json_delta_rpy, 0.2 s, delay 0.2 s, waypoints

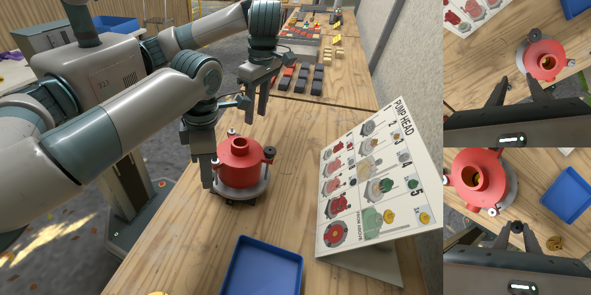R 547 -152 174, 0 1 -100, 56 -83 -1, 32. L 571 99 210, -1 0 -100, -28 -96 0, 51. Base. Camera 753 -444 586, -36 65 -67, 88 47 -2

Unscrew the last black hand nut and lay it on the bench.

{"right": {"position": {"x": 29.0, "y": -97.8, "z": -70.0}, "rotation": {"roll": -0.3, "pitch": -0.3, "yaw": -8.2}, "grip": 0.00}, "left": {"position": {"x": 73.2, "y": -74.4, "z": -10.0}, "rotation": {"roll": -0.1, "pitch": -0.5, "yaw": 0.9}}, "base": {"forward": 0.4, "left": 0.5, "turn_left": 0.0}}
